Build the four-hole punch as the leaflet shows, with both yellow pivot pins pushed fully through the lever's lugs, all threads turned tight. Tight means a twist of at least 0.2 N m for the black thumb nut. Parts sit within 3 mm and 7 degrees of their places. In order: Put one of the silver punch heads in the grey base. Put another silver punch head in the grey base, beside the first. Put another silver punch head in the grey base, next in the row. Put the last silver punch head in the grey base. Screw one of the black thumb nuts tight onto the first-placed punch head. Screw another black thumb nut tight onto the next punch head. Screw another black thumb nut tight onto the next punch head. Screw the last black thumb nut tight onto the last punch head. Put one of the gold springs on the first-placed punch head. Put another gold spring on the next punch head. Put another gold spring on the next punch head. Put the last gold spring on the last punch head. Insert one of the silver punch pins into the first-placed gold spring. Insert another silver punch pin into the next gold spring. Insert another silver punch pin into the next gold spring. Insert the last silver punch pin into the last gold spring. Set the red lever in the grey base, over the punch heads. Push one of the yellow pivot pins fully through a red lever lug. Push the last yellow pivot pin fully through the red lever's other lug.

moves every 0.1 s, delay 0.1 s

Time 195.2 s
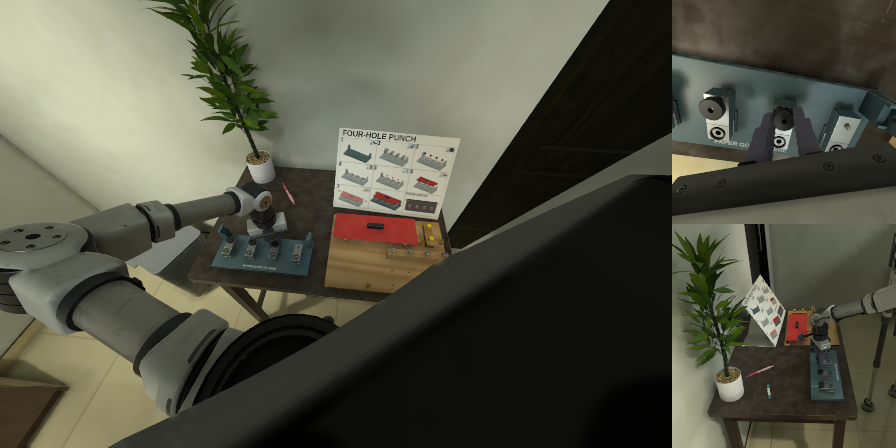C553 R447663353499600501596500529024e409562282

R500500500500506500500
hold
hold
R500500499500502500510
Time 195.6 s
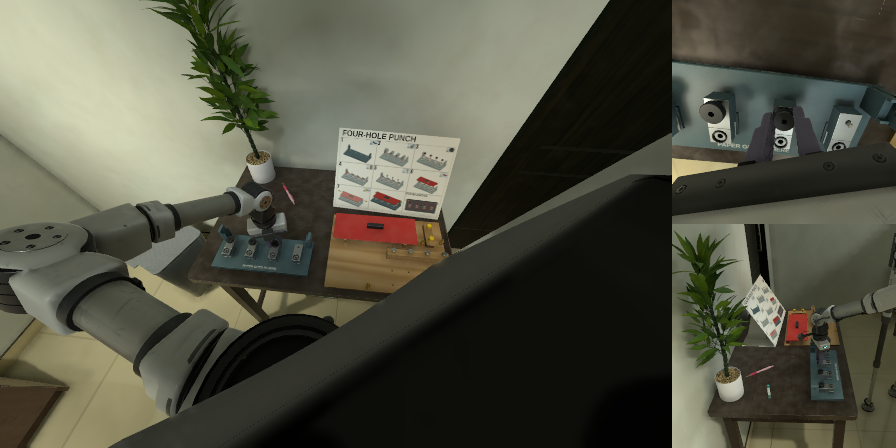C553 R447663353499600501597500525024e409562282

R500500499500502500508
hold
R500499500
R500498500
